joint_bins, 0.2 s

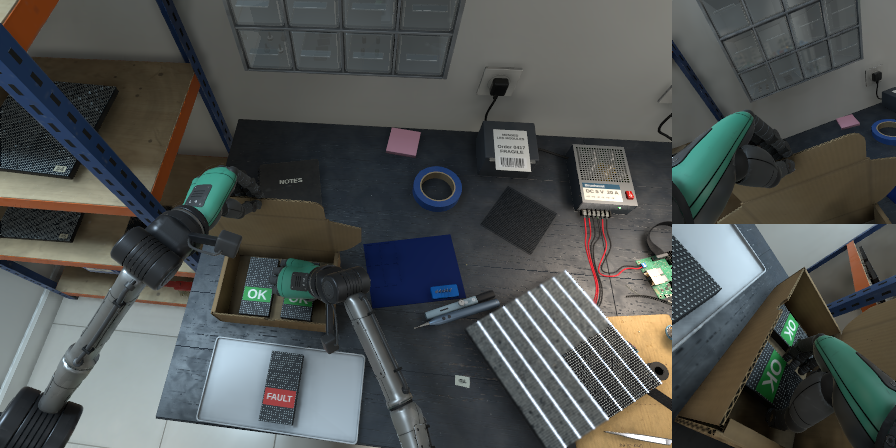R joints 54 19 -44 69 69 -63 -71, 607 -43 17, 29 1 -96, 1 100 1, 65, tips 12 10 125, 20 93 125, 4 87 126, -13 87 122, -27 84 109. L joints 63 13 -37 91 18 -72 49, 672 10 278, 34 -33 -88, -94 -6 -34, 0, tips 15 -41 124, 20 -53 126, 3 -53 125, -13 -53 123, -29 -56 110. Torso joints 219. Base. Camera 350 -191 862, 44 10 -89, 11 -99 -5

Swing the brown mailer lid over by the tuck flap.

128 128 128 128 128 128 128 172 128 128 128 128 128 128 128 128 128 128 128 128 128 128 128 125 129 127 133 123 130 131 0 128 128 128 128 128 128 128 128 128 128 128 128 128 128 128 128 128 128 128
